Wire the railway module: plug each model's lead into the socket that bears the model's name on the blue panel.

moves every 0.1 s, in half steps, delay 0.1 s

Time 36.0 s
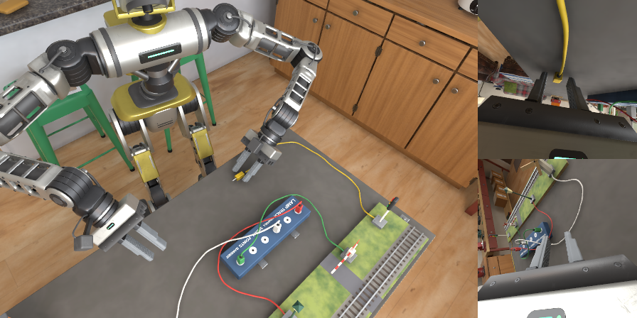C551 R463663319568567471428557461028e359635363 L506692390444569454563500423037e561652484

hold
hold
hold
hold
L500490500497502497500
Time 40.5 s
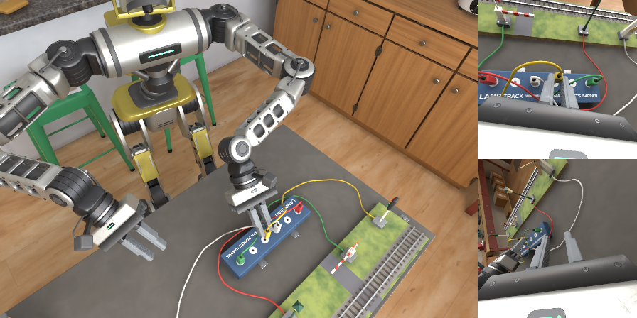C551 R463663319568567471428557461028e359635363 L522678338537573442415500447013e543630428

hold
L502508501
L501516503
L501518503
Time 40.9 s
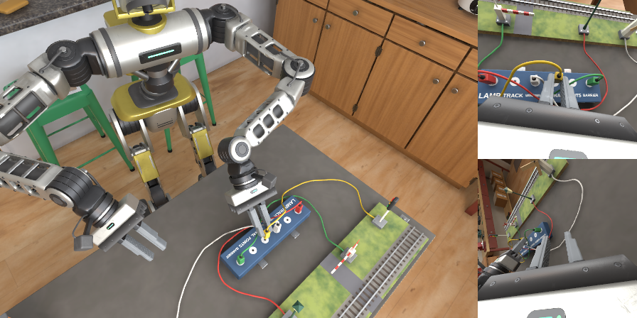C551 R463663319568567471428557461028e359635363 L522679338536573442415500447013e543631428

L500516500
L500524500
L500532500
R501502498 L500540500
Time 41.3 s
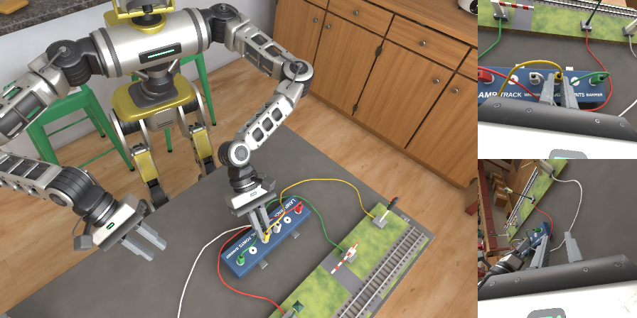C551 R463663319568567471428557461028e359635363 L522682338537572442415500447013e543633428

L500546500
L500542500
L500540500
L500528500
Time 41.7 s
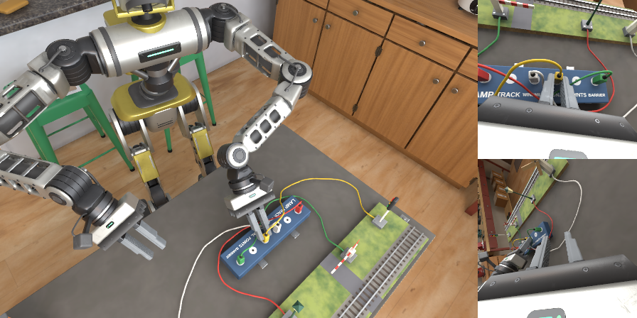C551 R463663319569567471428557461028e359635363 L522685338538570440416500446013e543634429

L500516500
L500506500
L500500500
L500498500
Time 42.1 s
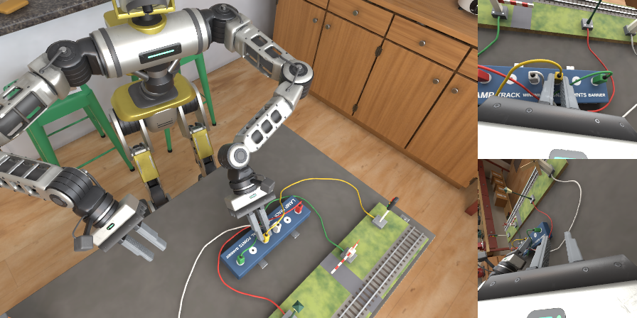C551 R463664319568567471428557461028e359636363 L522684338537572441415500447013e543634429

hold
hold
L499498502500500500515
hold
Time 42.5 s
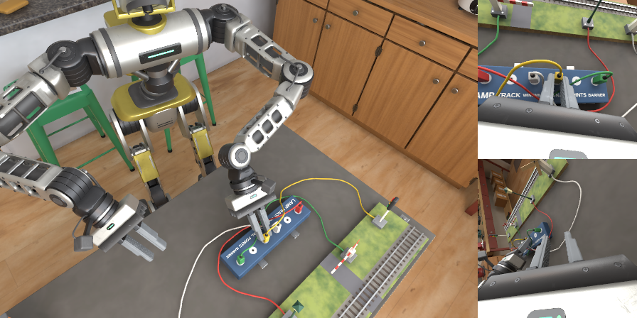C551 R463664318568567471428557461028e359635362 L522684338536572442415500447013e543633428

hold
hold
L499496504
L493484512
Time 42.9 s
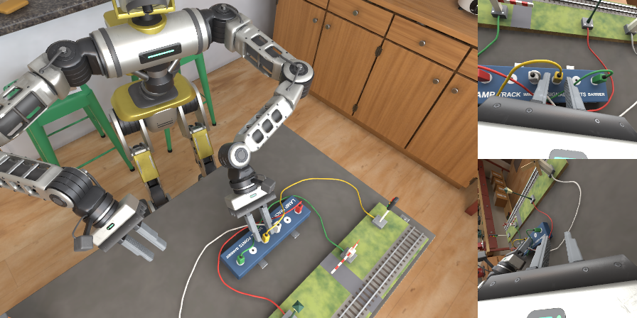C551 R463664319568567471428557461028e359635363 L522684338536572442415500447028e543633429

L486468527
L482452542497500497500
L480440554495500496500
L483434562493498495500
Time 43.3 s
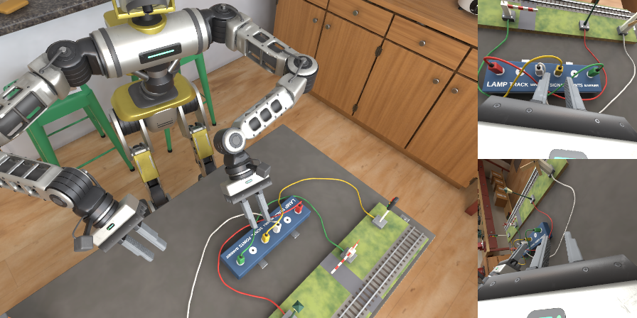C551 R463664319568567471428557461028e359635363 L519676345537571440415500447028e546630431

L489434569493500495500
L498438574491500495500
L508442576491500495500
L516448572493500495500
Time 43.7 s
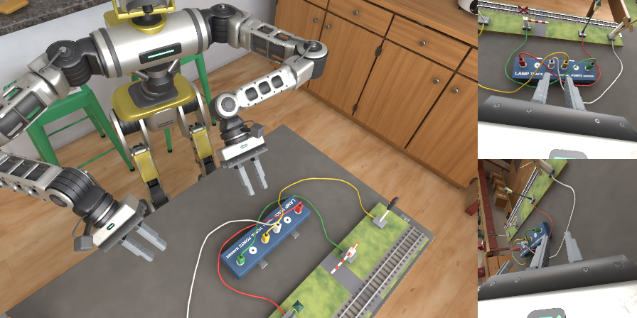C551 R463664319568567471428557461028e359635363 L517664358539567437415500447028e552624438

L517462562495498496500
L516476544497498497500
L510486525
hold
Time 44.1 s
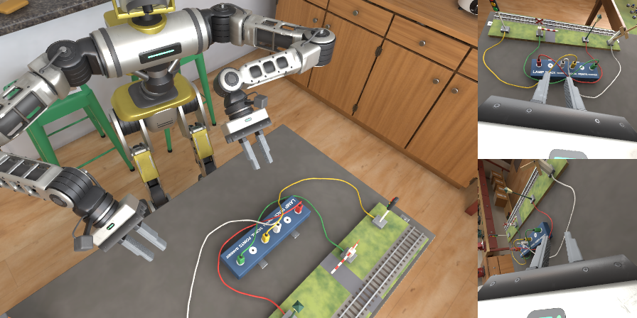C551 R463664319568567471428557461028e359635363 L521655372542562434416500447028e558620447

L501500503500500500500
hold
hold
hold
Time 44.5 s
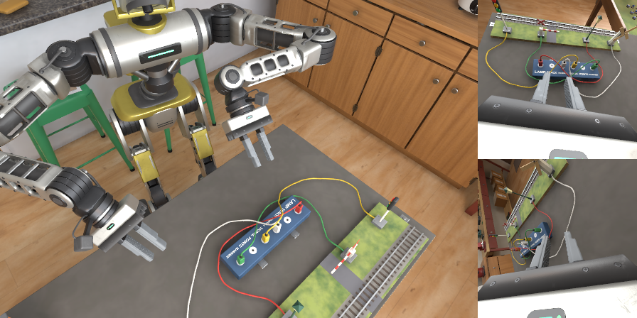C551 R463664319568567471428557461028e359635363 L521654373542562434415500447028e558619448

hold
hold
hold
hold
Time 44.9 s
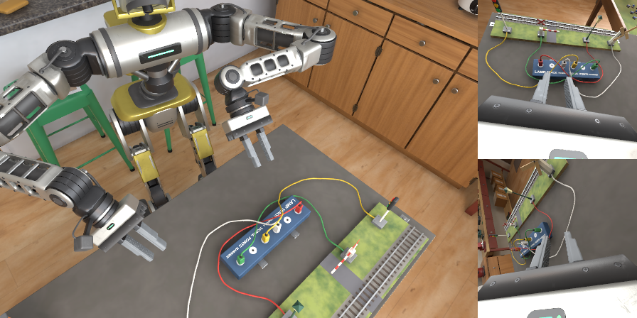C551 R463664319568567471428557461028e359635363 L521654373542562434416500446028e558619448

hold
hold
hold
hold
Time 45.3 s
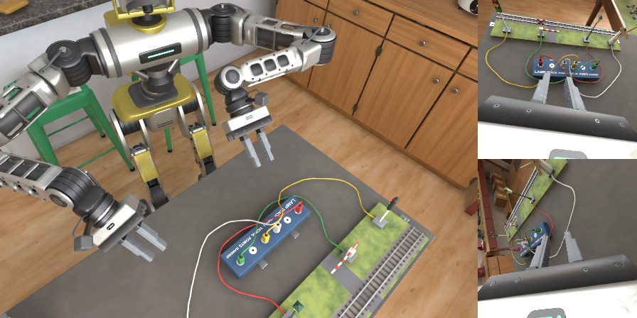C551 R463664319568567471428557461028e359635363 L521654373542562434416500446028e558619448

done
